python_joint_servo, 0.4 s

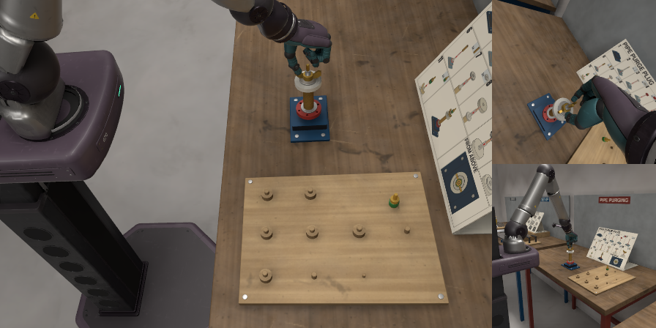R joints -4 33 15 112 -7 0 -8, 529 183 1022, 0 -1 -100, 87 50 -1, 15, tips 15 26 124, 15 68 126, 7 44 74, -10 40 66, -21 39 60. Torso joints 803. Base. Camera 519 -558 1689, -13 59 -80, 99 5 -13
arm.servo_j([-0.076, 0.583, 0.270, 1.947, -0.125, 0.002, -0.143])
arm.gripper.move(0.015)
arm.move_thumb(0.015, 0.026, 0.124)
arm.move_index(0.015, 0.068, 0.126)
arm.move_middle(0.007, 0.044, 0.074)
arm.move_ring(-0.010, 0.040, 0.066)
arm.move_little(-0.021, 0.039, 0.060)
torso.move(0.803)
base.move(0.000, 0.000, 0.000)

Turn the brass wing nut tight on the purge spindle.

arm.servo_j([-0.582, 0.621, -0.235, 1.968, 0.190, -0.063, 0.052])
arm.gripper.move(0.014)
arm.move_thumb(0.016, 0.027, 0.124)
arm.move_index(0.015, 0.067, 0.125)
arm.move_middle(0.007, 0.043, 0.074)
base.move(0.000, 0.000, -0.001)
